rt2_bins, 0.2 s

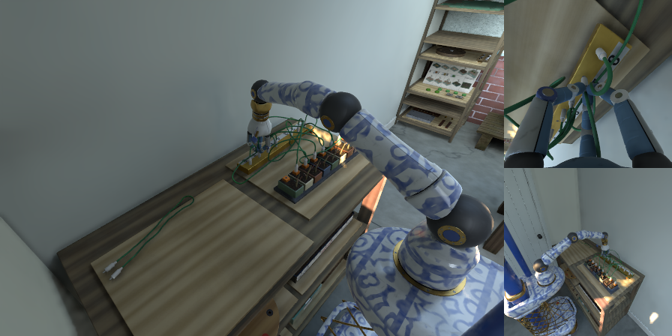R 711 -79 923, 12 -4 -99, 99 1 12, 1, tips 0 -13 145, 6 2 146, -5 3 146. Base. Camera 101 562 1537, 55 -55 -63, -72 -69 -3

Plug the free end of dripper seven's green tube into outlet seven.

0 126 129 127 132 138 128 255 128 128 128 128 128 128 128 128 128 128 128 128
